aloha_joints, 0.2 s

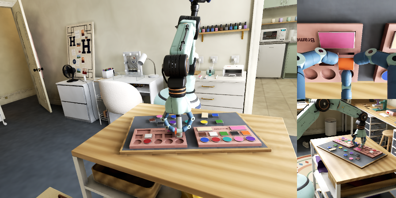R joints 80 45 70 10 63 -75, 97 -611 33, 0 0 -100, 99 -15 0, 29, tips 0 -24 132, 19 11 133, -19 11 132. Torso joints 235. Base. Camera 287 -1187 384, -44 84 -33, 89 44 -9
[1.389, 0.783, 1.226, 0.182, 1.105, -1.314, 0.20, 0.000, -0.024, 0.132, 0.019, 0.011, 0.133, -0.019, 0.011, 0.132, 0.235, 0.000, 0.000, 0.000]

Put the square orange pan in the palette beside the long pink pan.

[1.388, 0.788, 1.229, 0.183, 1.098, -1.314, 0.10, 0.000, -0.020, 0.130, 0.013, 0.006, 0.129, -0.014, 0.008, 0.130, 0.235, 0.000, 0.000, 0.000]
